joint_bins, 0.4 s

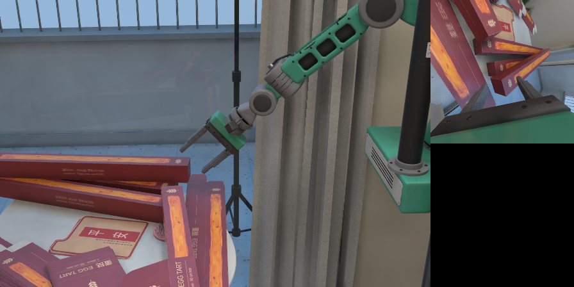R joints -73 18 53 68 -6 -5 84, 225 644 131, 12 71 -69, 11 68 72, 75. Torso joints 537. Camera -1196 613 824, 91 -2 -42, -2 -100 -1

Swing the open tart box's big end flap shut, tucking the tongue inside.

131 84 136 168 125 123 125 255 128
